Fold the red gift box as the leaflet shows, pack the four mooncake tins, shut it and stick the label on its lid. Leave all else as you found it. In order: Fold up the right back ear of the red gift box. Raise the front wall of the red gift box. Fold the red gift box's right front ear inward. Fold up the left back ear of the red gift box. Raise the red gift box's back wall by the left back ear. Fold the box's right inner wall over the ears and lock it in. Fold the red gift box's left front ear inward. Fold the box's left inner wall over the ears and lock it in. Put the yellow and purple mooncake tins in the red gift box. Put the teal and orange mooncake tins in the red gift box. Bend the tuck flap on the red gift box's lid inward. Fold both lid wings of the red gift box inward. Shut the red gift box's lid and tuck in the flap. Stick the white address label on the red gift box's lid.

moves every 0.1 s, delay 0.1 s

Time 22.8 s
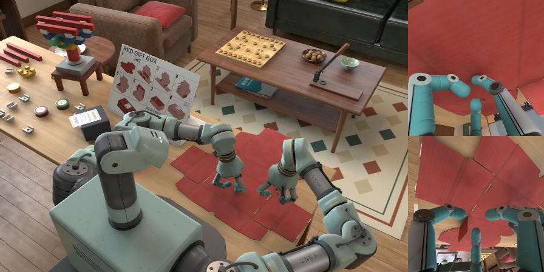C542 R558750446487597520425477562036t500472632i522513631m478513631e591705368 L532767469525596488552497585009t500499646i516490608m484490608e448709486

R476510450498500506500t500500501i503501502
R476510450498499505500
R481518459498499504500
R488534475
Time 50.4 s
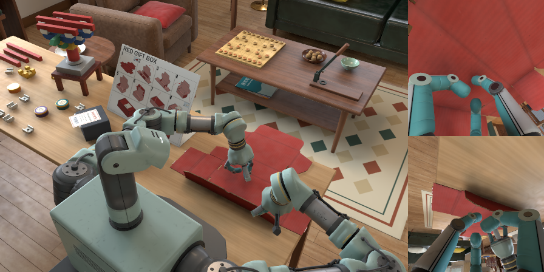C542 R555743430499592540421475556009t500502646i516509609m485509609e597700351 L542766484525596489575487564010t500499646i516490608m484490608e457704484

R496520491498503504500 Lt500510505
R494534490497504505500
R494544495e495526493
R502537506500501503500
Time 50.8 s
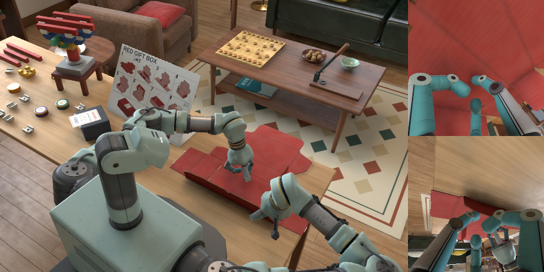C542 R553750427497593538424473559009t500500647i517509608m484509608e596706349 L542766484525596489575487564009t500499646i516490608m484490608e457704484

R516519518503498505500
R525500528505494507500
R524491533507490508500
R515490534507487508500
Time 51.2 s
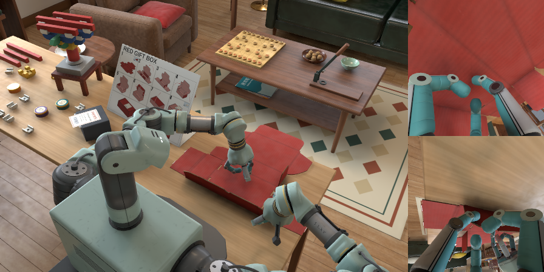C542 R558757433490591540424467555009t500500647i517509608m484509608e596709347 L542766484525596489575487564009t500499646i516490608m484490608e457704484

R504491534507485507500
R494492533503486507500
R484492532497490507500
R476493528490494506500
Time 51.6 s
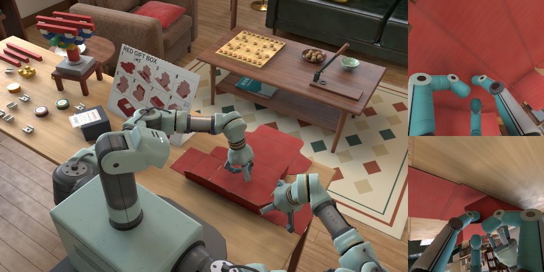C542 R560754444475587543419457540010t500499647i517509608m484509608e594710354 L542766484525596489575487564009t500499646i516490608m484490608e457704484

R469494521485496504500
R466496513483497502500t500501499 Lt500510506
R465499506483496500500
R466502499485495499500
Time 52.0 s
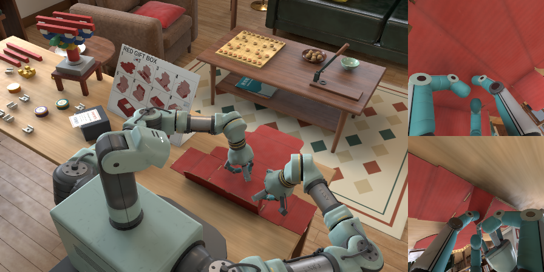C542 R550753451468591527419459543010t500499647i517509608m484509608e590706371 L542766484525596489575487564010t500499646i516490608m484490608e457704484

R468506494488495497500t500502499
R474506492492495497500
R484504494t500502499 Lt500511506
hold
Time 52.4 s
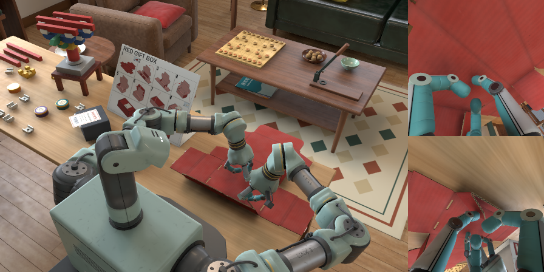C542 R540755449470594512416467543009t500500647i517509608m484509608e586704379 L542766484525596489575487564010t500499646i516490608m484490608e457704484

R499500499499500500500
R510498502502502500500 L497508498
R527493508506504499500 L497501498
R544491508509506499500 L497494498
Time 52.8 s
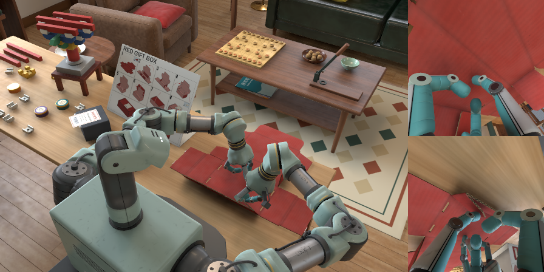C542 R540755449470595513416467543010t500501646i517509608m484509608e587704377 L541766484525596489575488564009t500500647i516490608m484490608e457704484

R551491502510506500500t500499500 L498487498
R544491496509503499500 L497482502499496500500t500509504
R527487495508496496500t500499501 L494480506498488500500t500497498
R510483497506490493500 L490481510496481501500t500492496
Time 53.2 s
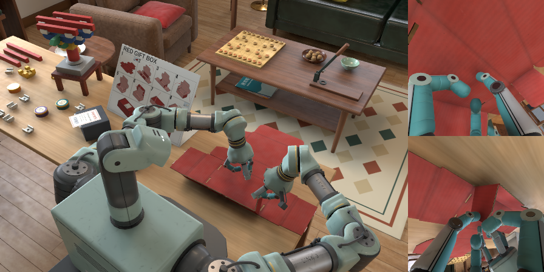C542 R557752450472593524418463544010t500501646i517509608m484509608e592703368 L541763484524596489574489566015t500510652i516490608m484490608e455701485

R502481500505487492500 L488483513495477501500t500491495
R500481500505486492500 L487483515495476501500
R501481500505485492500 L488483515495476501500
R497484504505484492500 L488483513495476502500
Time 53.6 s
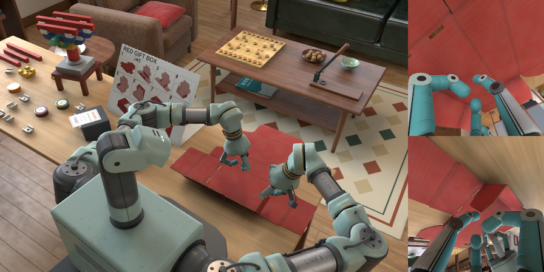C542 R558746450476593526409469528009t500500647i517509608m484509608e593697368 L537757489526596490554494584009t500501647i516490608m484490608e451699487

R491490512504482492500 L489483513495476501500
R485497520504480491500 L488484514495476501500
R482500525504478491500 L488484514495477501500
R481500526504478491500 L488484515495477502500
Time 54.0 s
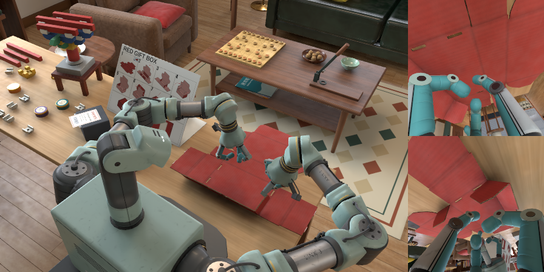C542 R556743455480594526403478507009t500500647i517509608m484509608e590694375 L534752494527596492528500596009t500501647i516490608m484490608e447697489

R481500526504478491500 L488484514495477502500
R482500525504478491500 L488486514495476501500
R482500525504478492500 L488491515495477501500
R482500525504478492500 L488496516494478500500
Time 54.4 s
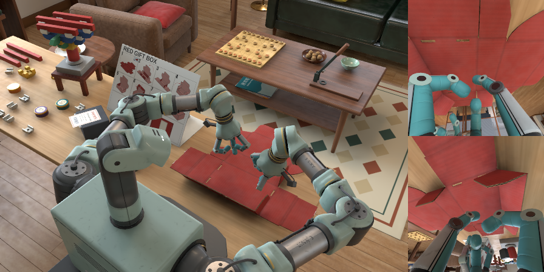C542 R550744464483595525403488480009t500500647i517509608m484509608e585691385 L530747499527596494501506600009t500501647i516490608m484490608e444695490

R481500525504479492500 L488500517494478501500
R485500520504482493500 L488500518494478500500
R491499512 L488500518494478501500
L487500517494478500500
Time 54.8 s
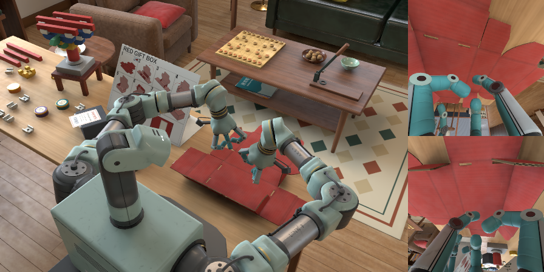C542 R544744473485596525410498457009t500500647i517509608m484509608e579689392 L526747505528596494475513596009t500501647i516490608m484490608e441696490

L488500516494478501500
L488499517494478500500
L488499517494478500500e498505500
L488499517494478500500e497507499
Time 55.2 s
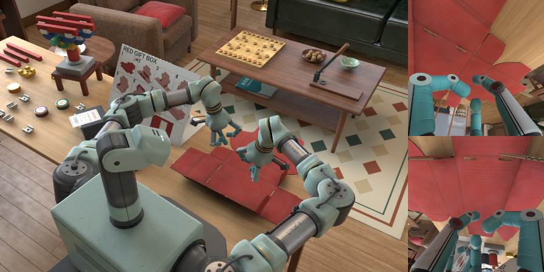C542 R544744473486596526411499455009t500500647i517509608m484509608e579689393 L522747512529596494451520585009t500501647i516490608m484490608e439697491

L488500517494479501500
L488500517494479501500
L488500517494479501500
L490499513496482500500
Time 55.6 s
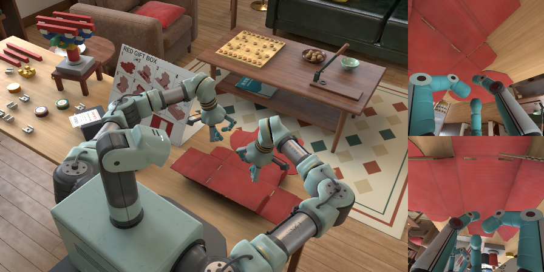C542 R544744473486596526411499455009t500500647i517509608m484509608e579689393 L518748518530595495431525568009t500501647i516490608m484490608e437699491

L494498508498489500500
L497498502499495500500
hold
hold
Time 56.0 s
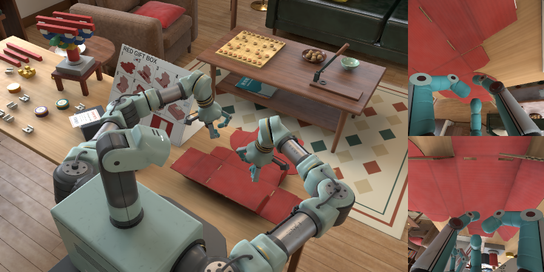C542 R544744473486596526411499455009t500500647i517509608m484509608e579689392 L516748521530595495422527557009t500501647i516490608m484490608e436699491

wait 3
R499498497 L501498498
hold
L501498498
hold
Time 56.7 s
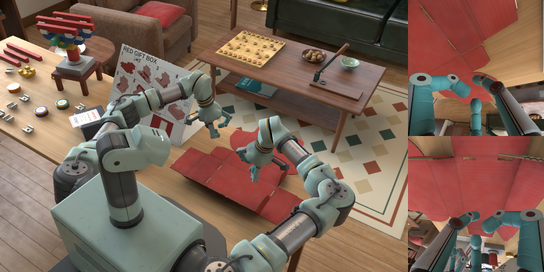C542 R544744473486596526411499455009t500500647i517509608m484509608e580689392 L517748521530595495422527557009t500501647i516490608m484490608e437699491

hold
Lt500504502i501500504m499500504
Lt500521507i509495521m491495521
Lt500552507i529483537m471483537
Lt500570500i543475534m456475534
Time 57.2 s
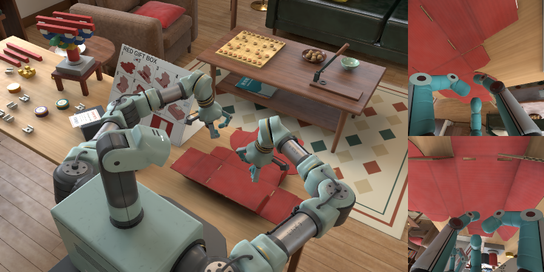C542 R544744473486596526411499455009t500500647i517509608m484509608e580689392 L517748521530595495422527557022t500512651i520488620m480489621e437699491

Li546474518m454473518
Lt500530494
Lt500515494m486492498
Li505497499m495498499
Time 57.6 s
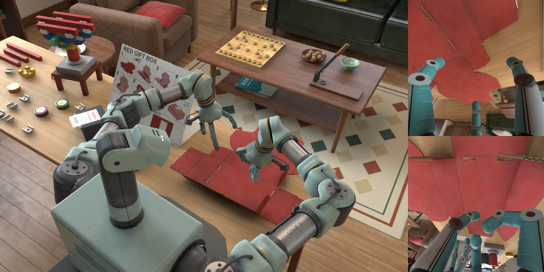C542 R544744473486596526411499455009t500500647i517509608m484509608e580689392 L517748521530595495422527557139t500575650i568461647m432460648e437699491

Lm498499499
R500508499 L500499498t500493500i493504500m506504500
R500525499500500499500 L500500498t500485500i490506500m510506500
R500541499 L500501498t500487500i490505500m510505500
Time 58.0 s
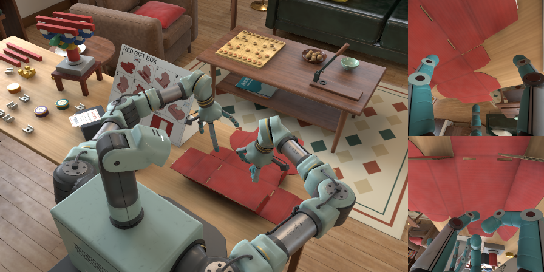C542 R544746473486596526411499455009t500500647i517509608m484509608e579691392 L517748521530595495422527557138t500577647i567462647m433461647e437699491

R501549499 L500502499t500492499i491505499m509505499
R501546499 L500502499t500496500i491505500m509505500
R500536498 L500502499t500496500i491506500m509505500
R500527498 L500501498t500495500i490506500m510506500
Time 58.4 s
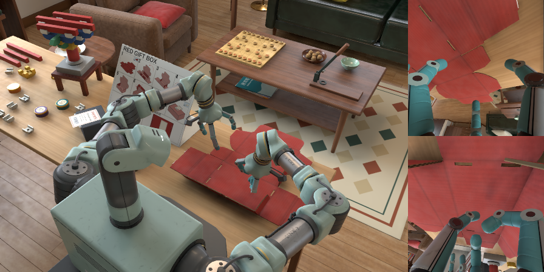C542 R544762473486596525411499455009t500500647i517509608m484509608e578701392 L517749521530595495422527557112t500565647i555468647m445468647e437700491

R499521498 L500501498t500494500i490506500m510506500
R500516499 L500502498t500493500i490506500m510506500
R499511498 L500502499t500492500i490506499m510506500
Rt500497502 L500503499t500492500i490506495m510506496
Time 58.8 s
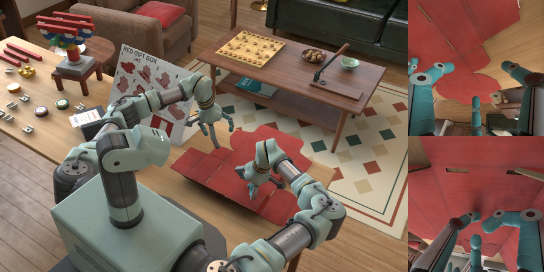C542 R545767473487595527411500455011t500503645i517509608m484509608e577703392 L517750521530595496423527557089t500558647i543475647m456475647e437700490

Rt500495503 L500503500t500492500i490506491m510506492
Rt500494504 L499503499t500492500i488507487m511506487
Rt500493504 L499502499t500489496i490506490m510506489
Rt500492505 L499502499t500488492i496502494m504502494
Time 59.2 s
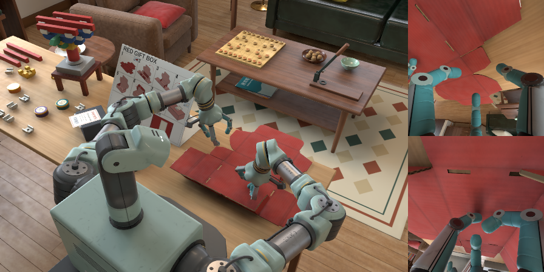C542 R545767474487595527411500455012t500505644i517509608m484509608e577703392 L517751521530595495422527557061t500548647i529483636m470483637e437701490

L500502499t500488489i497501498m503502497
Rt500491505 L500502499t500488489m503502499
Rt500491506 L500502499t500492497i497502499m501501499
Rt500490506 L500502500t500499502i494504498m504502498
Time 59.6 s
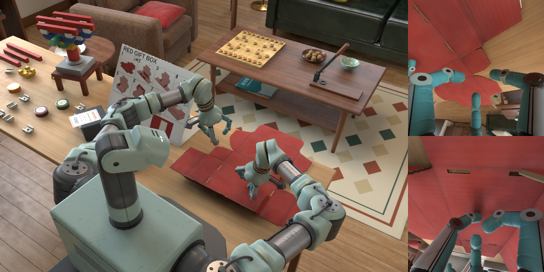C542 R545767473486595527411500455012t500504644i517509608m484509608e577704392 L517752521530595495422527557044t500532634i525485633m475485633e437702490

L500502500t500503502i499501500m501500500
Rt500489507 L500502499t500500497
R498509497t500488507 L500502499t500497495
Rt500487507 L500502499t500496497
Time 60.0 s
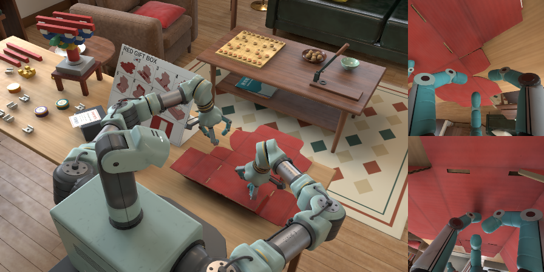C542 R545767473486595527411500455012t500504644i517509608m484509608e577703392 L517753521530595495422527557041t500532635i523487632m476486632e437702490

Rt500487508 L500503500t500500499i498501499m503502499
Rt500486508 L500503499t500498500i501499500m500501500
Rt500485508 L500503499
Rt500484508 L500502499i501499501m499499501
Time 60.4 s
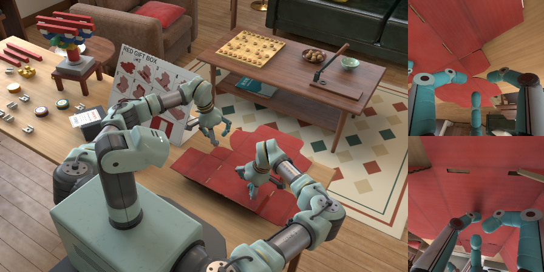C542 R545767473486595527411500455011t500503645i517509608m484509608e577703392 L517754521530595495422527557039t500529633i523487632m477487632e437703490

L500502499
Rt500483508 L500502499501501500500
Rt500482508 L500503499
L500503500
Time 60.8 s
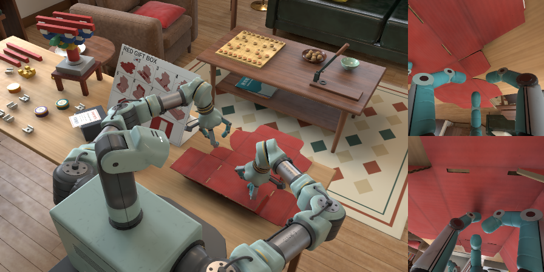C542 R544767473486595527411500455011t500503645i517509608m484509608e577703392 L517755521530595496423527558039t500528633i524486633m476486633e437704490

Rt500481509 L500503500500500500500
L501502500
L501502500
Rt500481509 L501502500
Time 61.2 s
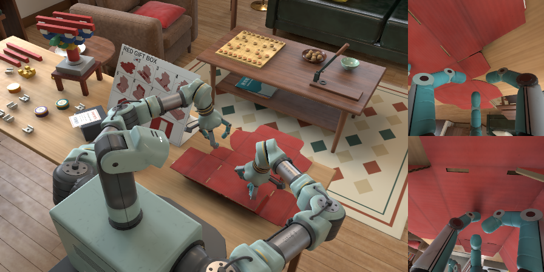C542 R544767473486595527411500455011t500502646i517509608m484509608e577703392 L517757521530595496423527558039t500528633i524486633m476486633e437704489

Rt500480509 L500503499
L500503499
L500503499
Rt500479509 L500502500
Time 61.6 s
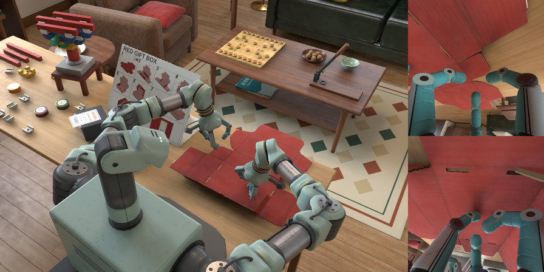C542 R544767473486595527411499455010t500502646i517509608m484509608e577703392 L517758521530595496423527558039t500528633i524486633m476486633e437705489

L500503500
L500507500
L500516499
Rt500478508 L500518499
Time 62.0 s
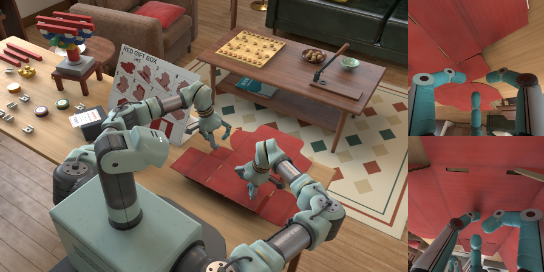C542 R544767473486595527411499455010t500501646i517509608m484509608e577703392 L517760521530595496423527558039t500528633i524486633m476486633e438706489

L500513499
hold
hold
hold
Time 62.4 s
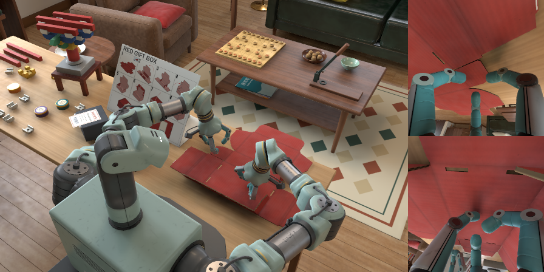C542 R544767473486595527411499455009t500500646i517509608m484509608e577703392 L517764521530595496423527558039t500528633i524486633m476486633e438708488

Rt500480509
hold
L501500501
hold
Rt500481509 L501500501
hold
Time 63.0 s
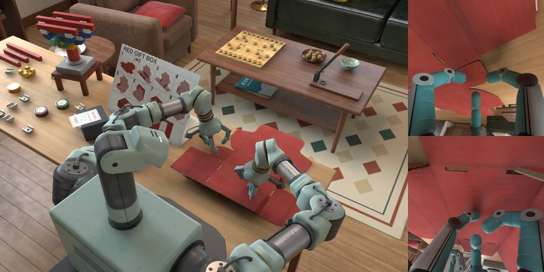C542 R544767473486595527411499455009t500500646i517509608m484509608e577703392 L517764521530595496423527558039t500528633i524486633m476486633e438708488

hold
Rt500481508
hold
L500502500
Rt500482508 L501507502500501500500
L501511502
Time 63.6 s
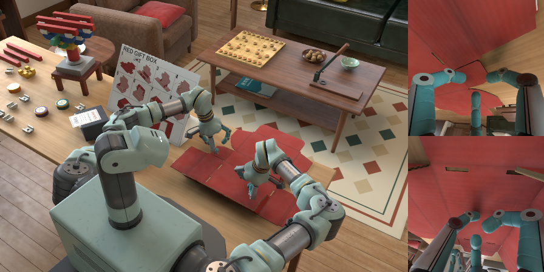C542 R544767473486595527411500455009t500500646i517509608m484509608e577703392 L517765522530595496423527558039t500528633i524486633m476486633e438708488

L501511502
L501509500
L501507500
L502505498
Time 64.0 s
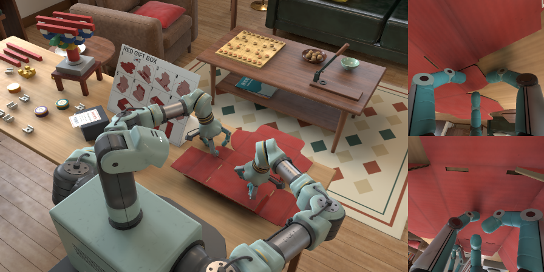C542 R544767473486595527411500455009t500500646i517509608m484509608e577703392 L517769522530595495423527558039t500528633i524486633m476486633e440710488

L504503497
L506502495
Rt500483508 L508502493
L508500494
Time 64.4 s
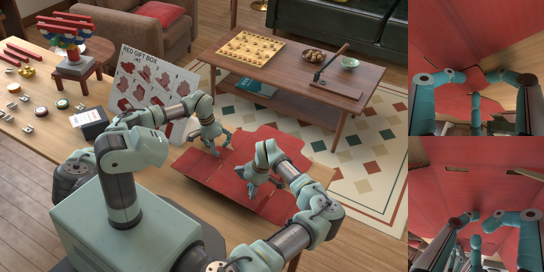C542 R544767473486595527411500455009t500500646i517509608m484509608e577703392 L518769522530595496423526558040t500528633i524486633m476486633e441710487

L506498495
L505496495
L504494496
L504492496t500495499
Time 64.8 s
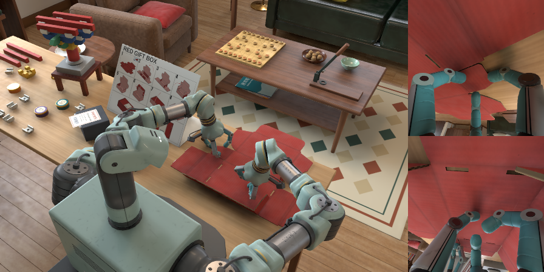C542 R544767473486595527411500455010t500500646i517509608m484509608e577703392 L519768521530595496423526558042t500532634i524486633m476486633e441710487

L504490496t500494498
L505489496500501500500t500493497
Rt500483508 L505489495501500502500t500492497
L506489494502500504500t500491497
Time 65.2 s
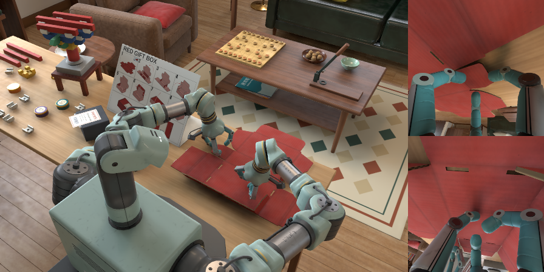C542 R544767473486595527411500455009t500500646i517509608m484509608e577703392 L519765521529596496423526559042t500532634i524486633m476486633e441708488

L508489493504499506500t500491497
L509489492504499507500t500491496
Rt500484508 L511489491505499508500t500491496
L506490494504499506500t500494496i502499500m497499500
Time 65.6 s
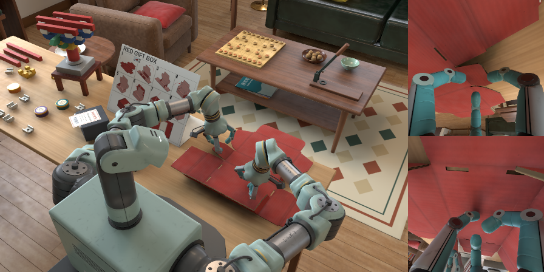C542 R544767473486595527411500455009t500500646i517509608m484509608e577703392 L521761520522598502421516559041t500530633i524486633m476486633e445704488

L496492501503500502500
L488500507500500498500
L486511512498501494500t500502501
L492520510496501493500t500505503
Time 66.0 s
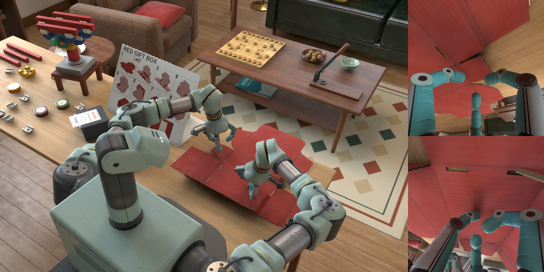C542 R544767473486595527411500455010t500501646i517509608m484509608e577703392 L519761522522598504421515559041t500525630i526485633m473485633e442704489

Rt500483508 L500525506495501493500
L509521501497501495500
L517513493
L521499490t500501500
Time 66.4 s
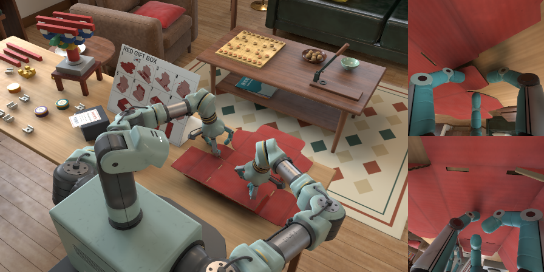C542 R544766473486595527411500455010t500501647i517509608m484509608e577703392 L520768523528596499423523559044t500530633i526485633m473485633e443709487

L519488490501500501500
Rt500482507 L519479489501500502500
L521475486503500504500t500493498
L525476482504499506500t500490498
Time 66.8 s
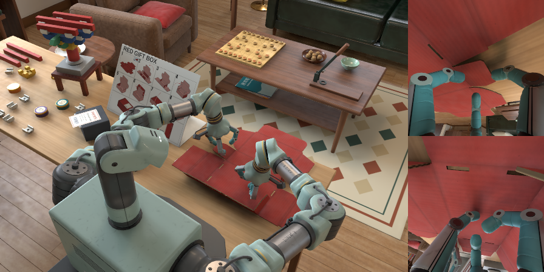C542 R544766473487595527411500455010t500499647i517509608m484509608e577703392 L525763521526597502422520559049t500538634i526485633m473485633e448705487

Rt500484507 L529480478505499508500t500489498
Rt500485507 L528485481505498509500t500494498
L529491480505499508500
Rt500485507 L529499480503499505500t500498499
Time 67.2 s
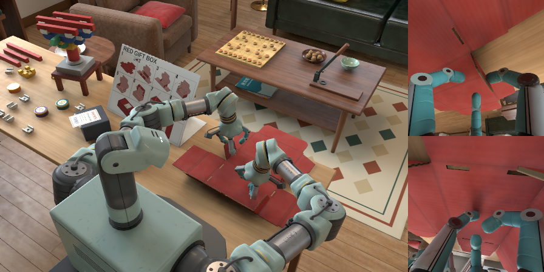C542 R545766473486595527411500455010t500499647i517509608m484509608e577703392 L535758514517598507420510559042t500527632i526485633m473485633e459700484

L528506480
Rt500486507 L527516481t500501500
L526529482500500499500
L521531485
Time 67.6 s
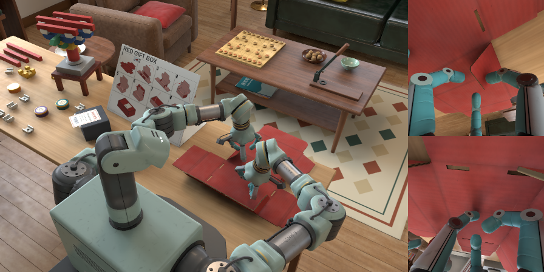C542 R545766473486595527411500455009t500500647i517509608m484509608e577703392 L544762507515598509419507559043t500528632i526485633m473485633e469702479

L512522491499500499500t500501501
Lt500501501
Rt500486506 Lt500502501
L493490504500500500500
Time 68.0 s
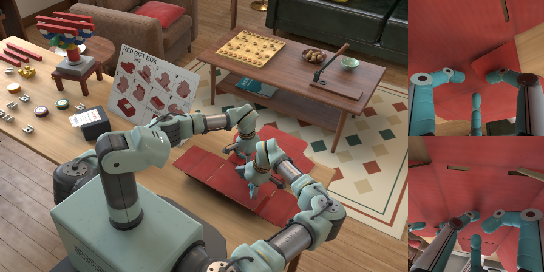C542 R545766473486595527411500455009t500500647i517509608m484509608e577703392 L547768505516598508419508559043t500529632i526485633m473485633e472705476

L482474512501500501500t500502501
L472468520t500495501i496503500m505503500
Rt500487507 L467478524500500501500
L466493525498500500500i495503500
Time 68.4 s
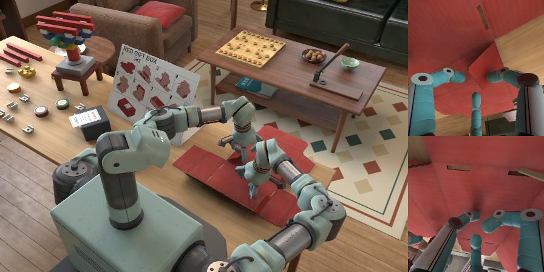C542 R545767473486595527411500455009t500500646i517509608m484509608e577703392 L540760510515598509419507559037t500526633i524487633m476487633e465700481

L467502525t500496500i495502500m505502500
L474504521t500499498i497502498m504502498
Rt500487506 L484503513499500500500t500493496i490506494m511506494
Lt500500499i497502499m503502499
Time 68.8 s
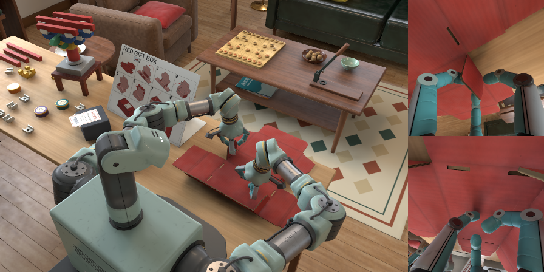C542 R545766473487595527411500455009t500500646i517509608m484509608e577703392 L531761518515599507419508559026t500522631i518490631m482490631e458701484

Lt500495498i492505496m508505496
Lt500502502i504497503m496498503
hold
hold
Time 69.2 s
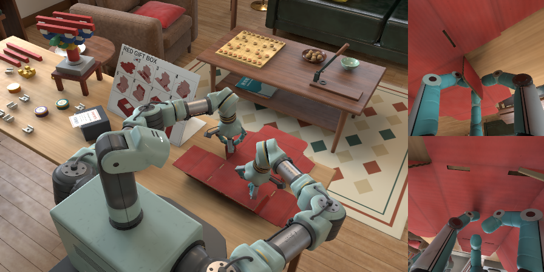C542 R545767473487595527411500455009t500500646i517509608m484509608e577703392 L531761518515599507419508559023t500521632i516491631m484491631e458701484

Rt500488506 Lt500501501
L505497496t500508501i507496501m492495501
L514495490501501500500t500509501i508496500m492495500
L523492484502502500500i507496500
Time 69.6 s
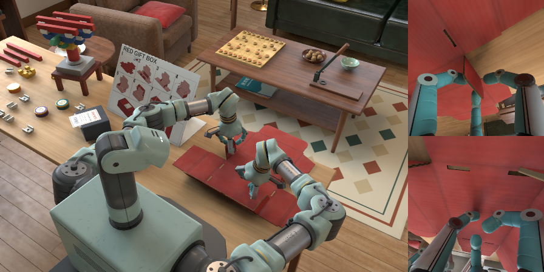C542 R545767473487595527411500455009t500500646i517509608m484509608e577703392 L532760517515599507420508559037t500527633i523487633m477487633e459700484

L528491481502503500500t500503500
L529494480
L527501481501502500500
L526515480
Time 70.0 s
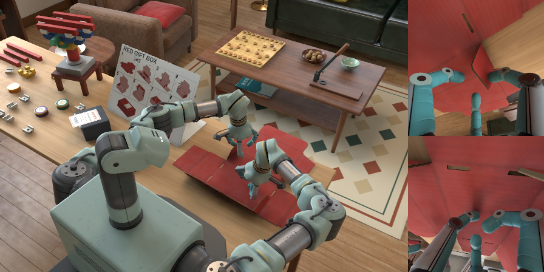C542 R545767473487595527411500455009t500500646i517509608m484509608e577703392 L542759511515598508421507561045t500531633i526485632m474485632e467699480

Rt500489506 L526531480500500499500
L521535483499500499500t500499499
L513524490
hold
